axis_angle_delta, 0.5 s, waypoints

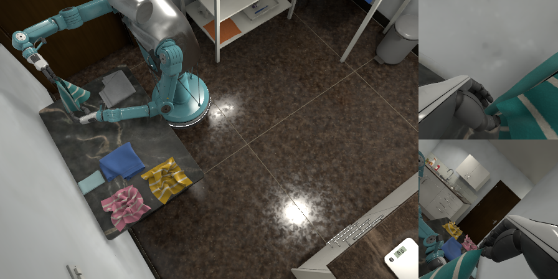R 629 27 1132, -2 50 -86, -4 86 50, 0, tips 13 41 124, 22 47 125, 4 48 126. L 653 61 882, 29 -95 -11, -96 -29 0, 31, tips 15 -24 124, 21 -69 125, 4 -70 126. Base. Camera 483 1157 2409, -20 -31 -93, -81 59 -3

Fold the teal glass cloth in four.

right position: 0.0 0.0 0.0; gripper: 0.0; thumb: 0.3 1.3 -0.4; index: -0.2 -0.8 -0.4; middle: 0.1 -0.5 -0.3
left position: -0.4 -0.1 0.0; gripper: 1.4; thumb: 0.0 -0.8 0.0; index: 0.0 1.0 0.0; middle: 0.0 1.0 0.0
